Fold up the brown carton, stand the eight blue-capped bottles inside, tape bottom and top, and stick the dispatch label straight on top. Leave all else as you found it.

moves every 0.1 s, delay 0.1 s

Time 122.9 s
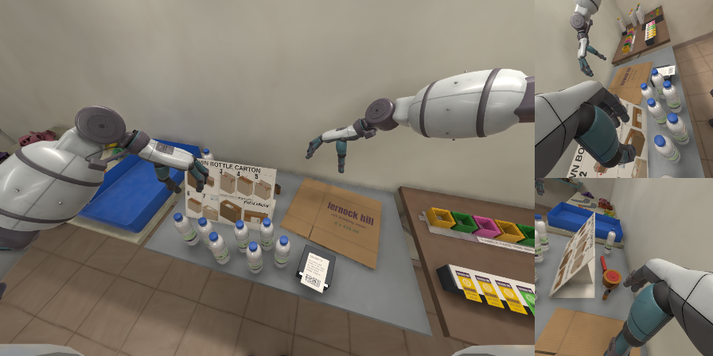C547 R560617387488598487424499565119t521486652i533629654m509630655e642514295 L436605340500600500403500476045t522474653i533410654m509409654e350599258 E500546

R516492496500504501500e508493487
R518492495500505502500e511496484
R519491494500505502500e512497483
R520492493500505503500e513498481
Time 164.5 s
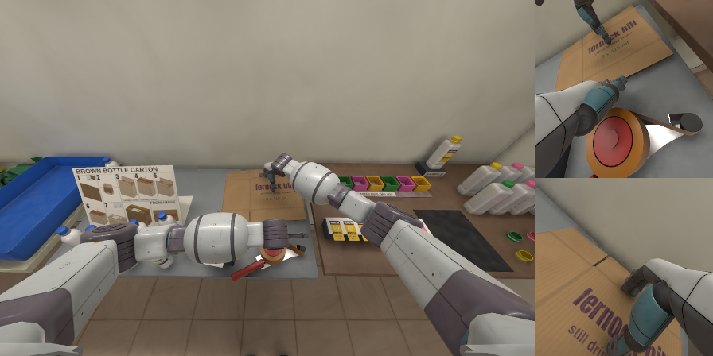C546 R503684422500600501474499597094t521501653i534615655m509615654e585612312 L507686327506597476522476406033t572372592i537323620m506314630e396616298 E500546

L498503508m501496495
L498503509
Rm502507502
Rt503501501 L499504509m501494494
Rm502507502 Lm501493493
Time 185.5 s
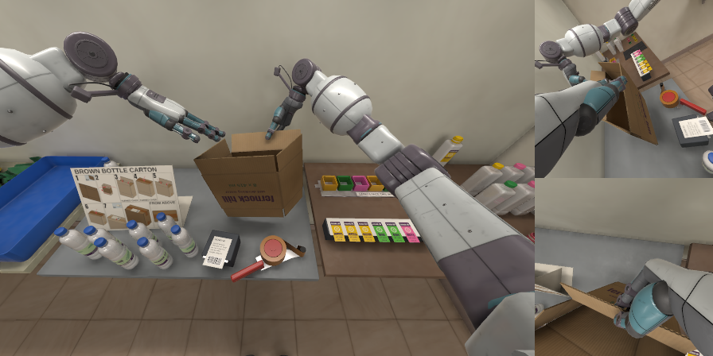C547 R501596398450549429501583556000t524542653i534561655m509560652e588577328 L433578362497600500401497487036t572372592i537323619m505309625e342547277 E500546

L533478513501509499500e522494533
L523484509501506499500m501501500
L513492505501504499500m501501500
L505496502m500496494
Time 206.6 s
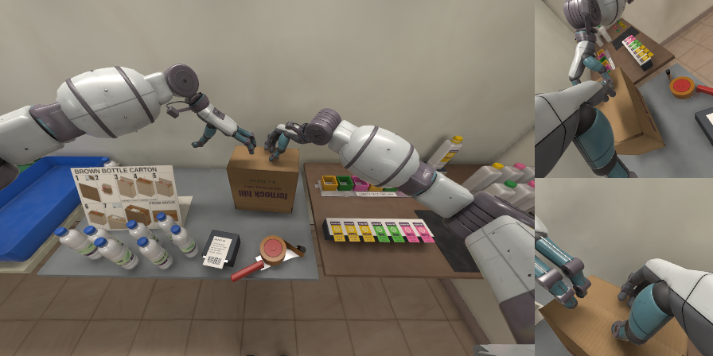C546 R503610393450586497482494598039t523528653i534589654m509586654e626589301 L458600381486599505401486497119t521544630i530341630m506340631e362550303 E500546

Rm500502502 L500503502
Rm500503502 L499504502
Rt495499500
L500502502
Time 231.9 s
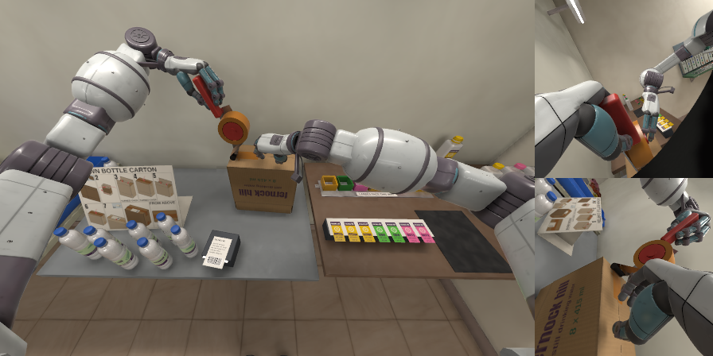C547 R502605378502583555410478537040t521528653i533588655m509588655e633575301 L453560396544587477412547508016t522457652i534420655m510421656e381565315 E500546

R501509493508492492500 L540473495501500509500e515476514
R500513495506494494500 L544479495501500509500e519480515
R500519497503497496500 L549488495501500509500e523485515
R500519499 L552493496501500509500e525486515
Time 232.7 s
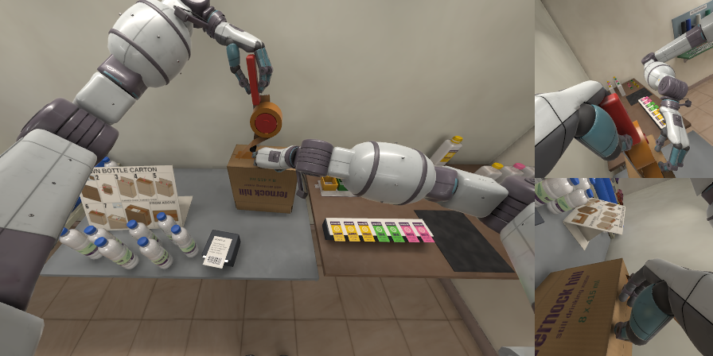C546 R502611376504573568403486521039t518529653i531588654m509588655e634576300 L491548393517596479402520509016t522457652i533420655m509421655e399549329 E500546

R500519502 L552504498501500507500e534489513
Rt508498501 L552505499501499506500e535490512
Rt509498501i504500501 L552506498500499505500e536492511
Rt510498501i505500501 L552505497501500504500e537491509
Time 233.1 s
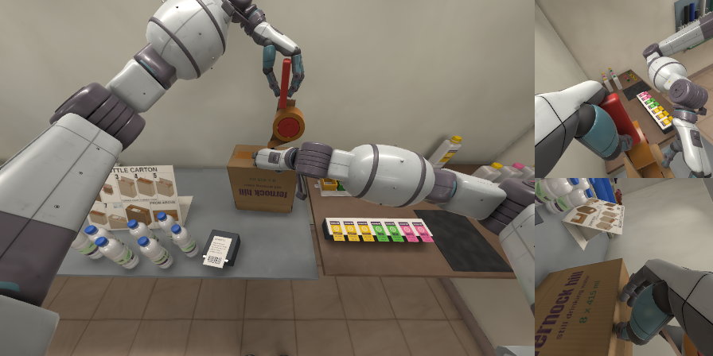C546 R502612377504572569404485521039t516529653i530588654m509588655e634577300 L513550391506598480401508509016t522457652i533420655m509421655e415544335 E500546

Rt511498501 L551506497501500504500e539491508
Rt512498501i506501501 L551505498501500505500e541490506
Rt513498501 L551507498501500505500e543490505
Rt513498501i506501501 L551507498501500504500t505473489i497519493m499512495e544490503
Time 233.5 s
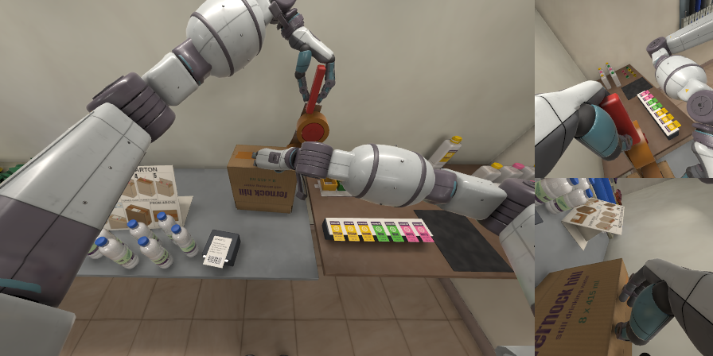C546 R502612377503572569404484521039t517528653i531588654m509588655e634577300 L535553389498598481400500509016t522457652i533420655m509421655e432540339 E500546

Rt514498501i506501501 L548508498501500504500e542490501
Rt514498501i507501501 L543512498501500504500e539493500
Rt514498501 L533518499501500504500
Rt514498501 L522524501501500503500
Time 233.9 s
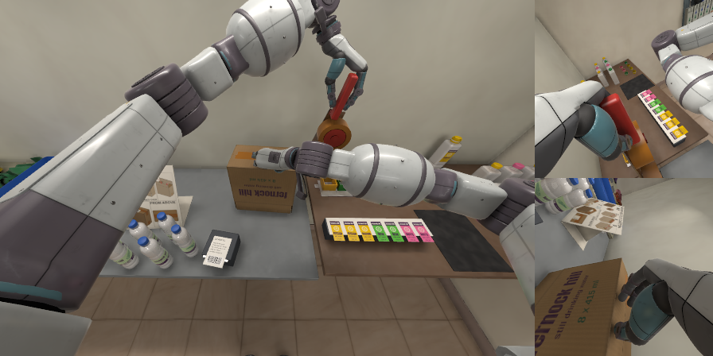C546 R501611377503572569404484521039t519528653i533588654m509588655e634577300 L556557387491598481401493509016t522457652i533420655m509421655e451537340 E500546

L511532503501499502500
Rt514498501 L504536504501500502500
L500534504500500502500e499514500
Ri505502501 L501530504e499512500
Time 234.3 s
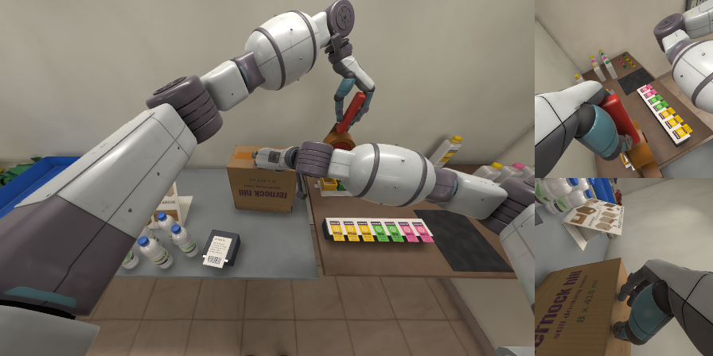C546 R501611376504572569404485521040t520528653i534587655m509588655e634576301 L563571386486598483401488509016t522457652i533420655m509421655e457542339 E500546

L501523504500500501500e499509500
Ri504503501 L501515503e500506500
L500506503
hold
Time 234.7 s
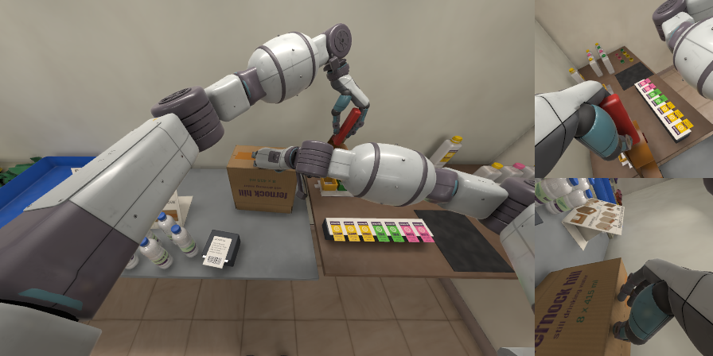C546 R501610376504572569403485521040t521528653i535587655m509588655e634576301 L563581385484597482401486509016t522457652i533420655m509421655e457547339 E500546

Rt514498500 L499500504
Ri503503501
Ri503504501
Rt515499501
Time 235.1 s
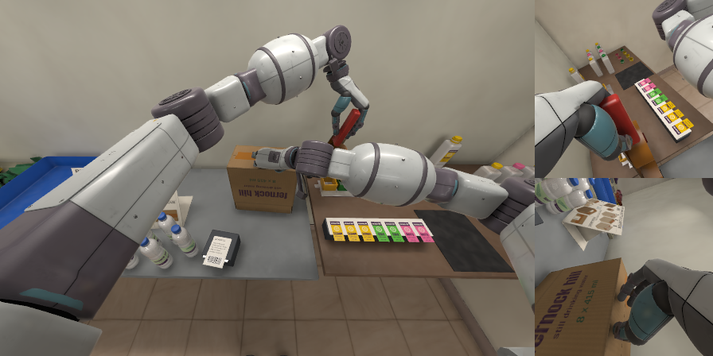C546 R501611376503572569403485521040t521527653i534587655m509588655e634576301 L563581386485597483401486509016t522457652i533420655m509421655e457547339 E500546

L499500504
Ri503505501 L499500506
hold
hold
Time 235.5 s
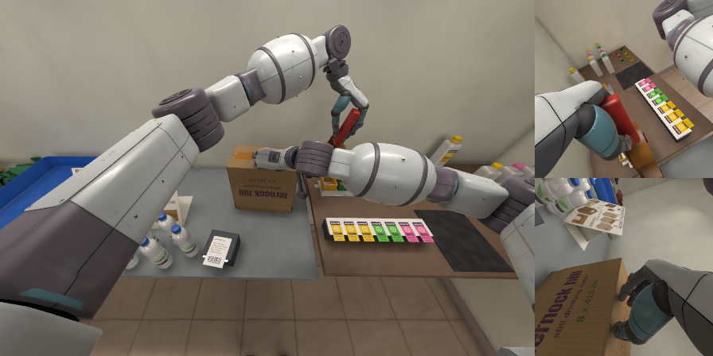C546 R501611376504572569403485521040t521528653i534588655m509588655e634576301 L563581386485597483401486509016t522457652i533420655m509421655e457547339 E500546

Lt504473490i498518494
Rt516498500
R501521504
R501518504
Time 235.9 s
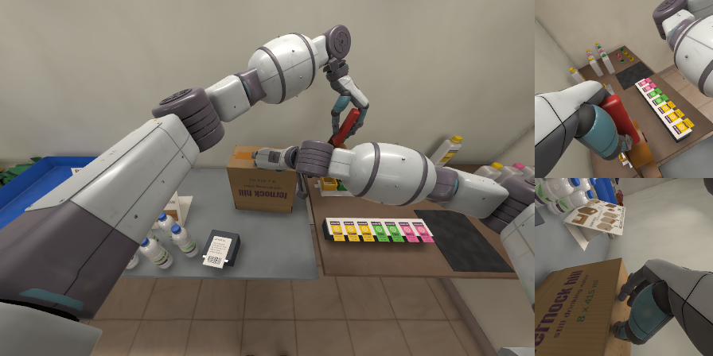C546 R501611376504572569403485520040t521528653i534588655m509588655e634576301 L563581386485597483401486509016t522457652i533420655m509421655e457547339 E500546

R501516504i503505501
hold
R500516503
Ri502505501
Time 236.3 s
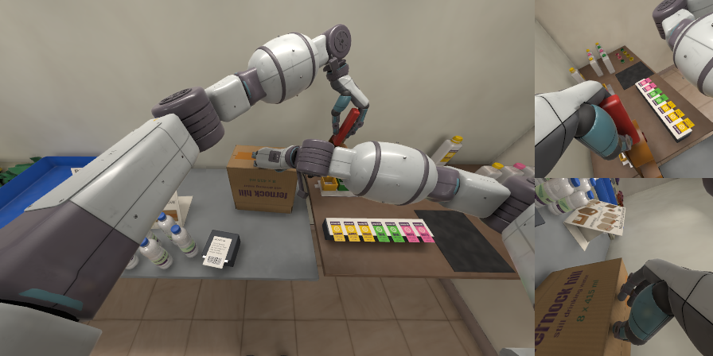C546 R502610376503573568403486520040t521528653i534588655m509588655e634575300 L563581386485597483401486509016t522457652i533420655m509421655e457547339 E500546

hold
L497501503500500501500
L492500503500500502500
L486498504500500503500
L482498504500500505500
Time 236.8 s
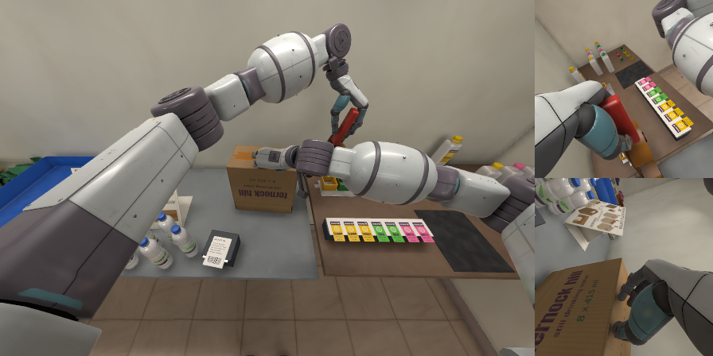C546 R502610376503573568403486520040t521528653i534588655m509588655e634575300 L562581386483597483402485509016t522457652i533420655m509421655e456546339 E500546

Ri501505501 L480498504500500505500
Rt515498501 L481498504500500505500
L480498505500500505500
L480498506500500506500
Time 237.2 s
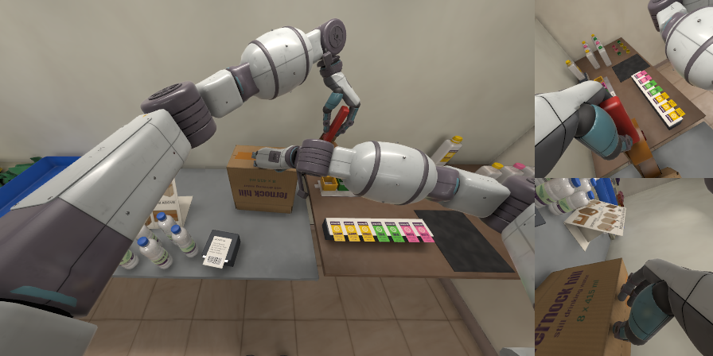C546 R502611376504573568403486520040t521528653i534588655m509588655e634575300 L554579387477596484403478509016t522458652i533421655m509421655e452544339 E500546

Rt515497501 L481499505500500506500e493491500
L483499504500500505500e493491500
Rt514496501 L484500505500500506500
L488502505
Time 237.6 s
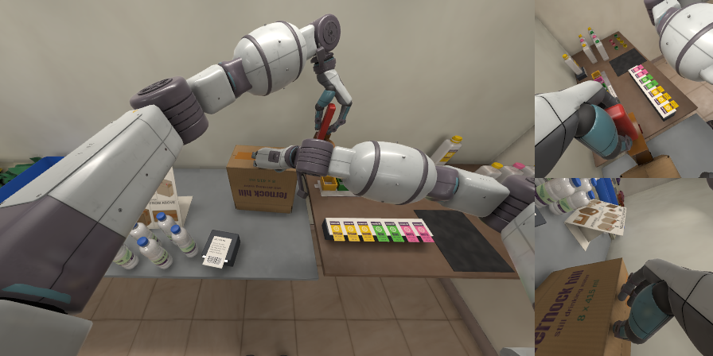C546 R501611376504573568403486520039t521529653i534589655m509588655e633575301 L546578388472595485404474509017t521457653i533421654m509419655e448542339 E500546

Lt505474489i498519494m499516495
Rt513493501i501502501
Ri501501500
Rt513492501 L496501503
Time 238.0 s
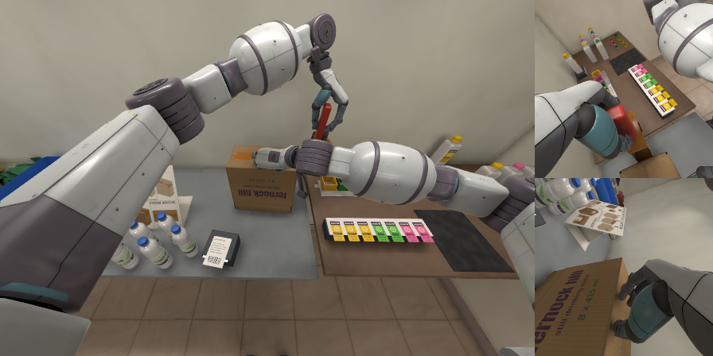C546 R501611376503573568403486520038t521530653i534590655m509588655e634575301 L544578388473595484404474509017t521456652i533419655m509418655e446542339 E500546

Rt513492501 L495497503500500505500
Ri501500500 L493492503500500504500
Rt512491501 L491487503499500503500
Rt512491501i501500501 L489483503499500501500
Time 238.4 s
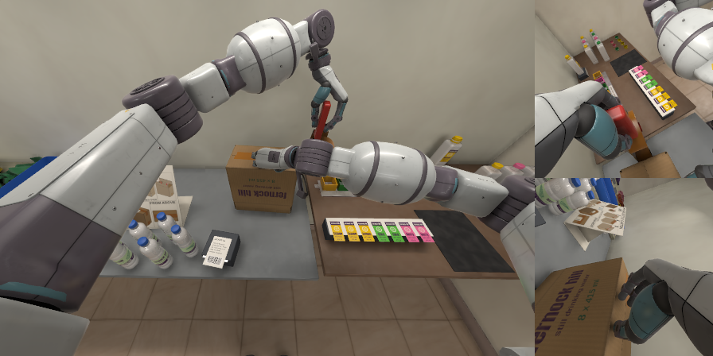C546 R501611376504573568403486520039t521530653i534590654m509588655e633575301 L543575388474595484403475509017t521456652i534419655m509418655e445542339 E500546

Rt512491501i501499501 L486483504500500500500
Rt512491501 L483486504500500498500
Rt512491501i502500500 L478491505499500496500
L475495506498500494500e474506498
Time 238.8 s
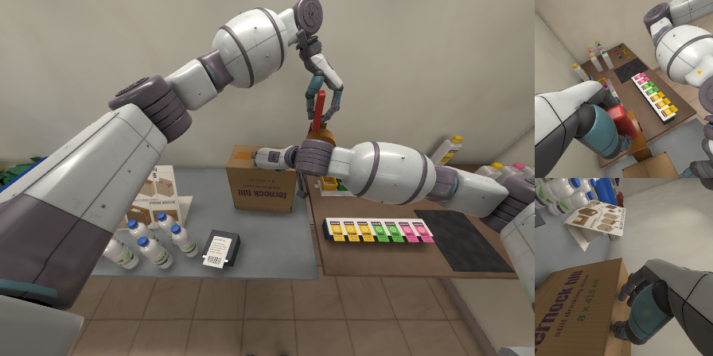C546 R501611376503573568403485520039t521529653i533589655m509588655e633575301 L538568389483597483402485509017t521456652i534419655m509418655e439542339 E500546

L473497506498500493500t506475490e471508497
Rt511490502 L473498505498500492500e471511495
Ri502499501 L473499505499500491500
L473501506499500491500
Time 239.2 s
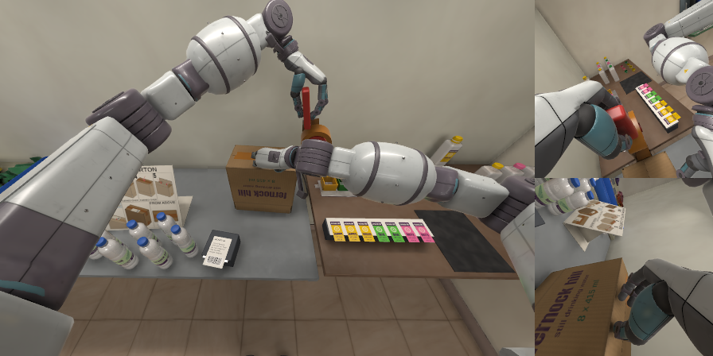C546 R501611376503573568403486520040t521529653i534589655m509588655e634575301 L529566389501598481400503509017t522456652i534419655m509418655e425548337 E500546

L474504506498501492500
L474505506498500492500
Ri502500500 L475505505498500491500
L475505505498500491500
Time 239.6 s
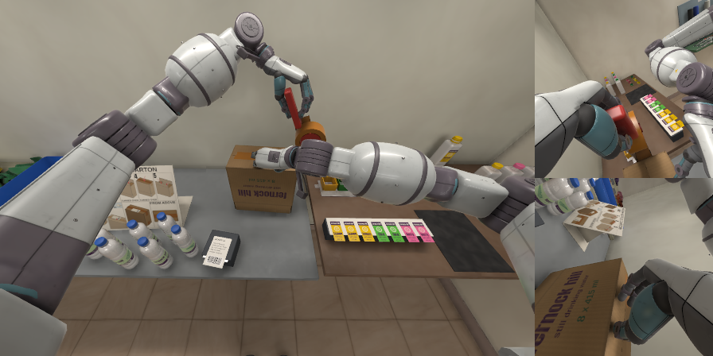C546 R501611376503573568403485520039t521529653i534588655m509588655e634575300 L519567390519596480403521509017t522456652i534420655m509418655e414558333 E500546

Rt510490501 L476504505498500491500e481514491
L477502505498500492500
Ri501500500 L478502505499500492500
L478503506499500493500
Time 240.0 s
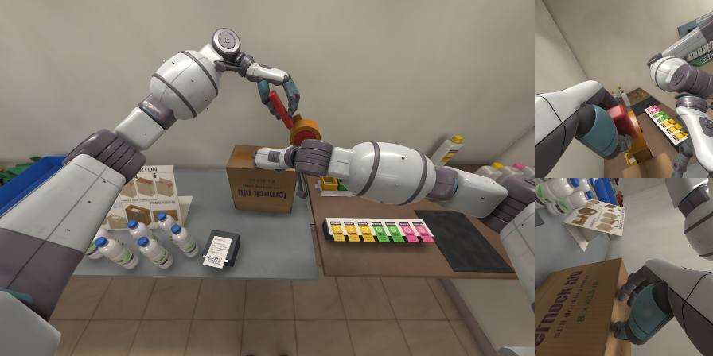C546 R501611376503573568403485520040t521528653i534588655m509588655e634576301 L511567391535591478408538509017t522456652i534420655m509418655e405567329 E500546

Rt510490502 L477504506499500495500
Ri502500500 L475503506499500497500
L472503506499500499500
L468504506499500501500e483497493
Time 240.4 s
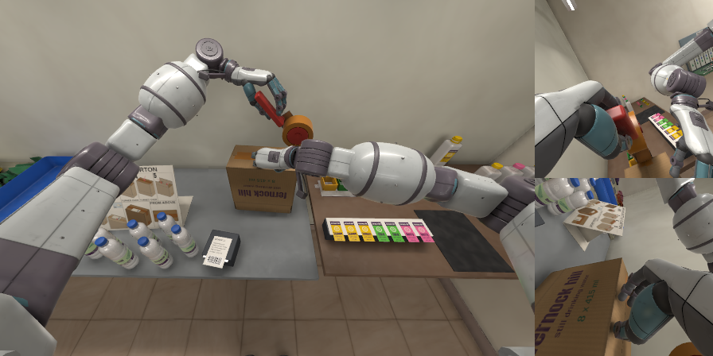C546 R501611376504573568403486520039t520529653i533589655m509588655e634576301 L501567392545586477413548508017t522457652i534420655m509418655e400573325 E500546

Rt510489501 L465505506e482494494
L465505507e484494494
L465504507e486494494
Ri502500500 L465504507e486494494
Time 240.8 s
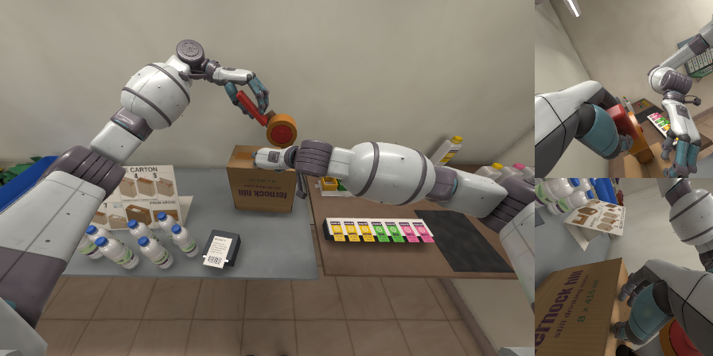C546 R501611376504573568403486521040t520528653i533588654m509588655e634576301 L487567394547585477413549508017t523457653i533420655m509419655e393573321 E500546

L465504507e486494495
Rt509489502 L465505507e487494495
L465504507e487493495
L465504507e488492495
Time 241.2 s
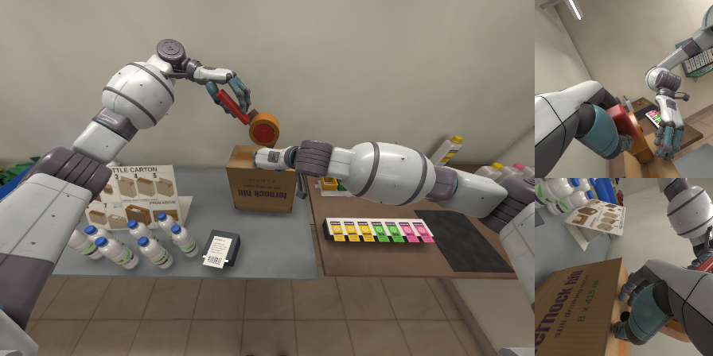C546 R501611376504573568403486521040t520528653i534588654m509588655e634576301 L471567395546585477413549508017t523457653i533420655m509419655e387572318 E500546

L465505507e489492495
L465504507e490492495
Ri502499501 L465504507e491492496
L465504507e491492497
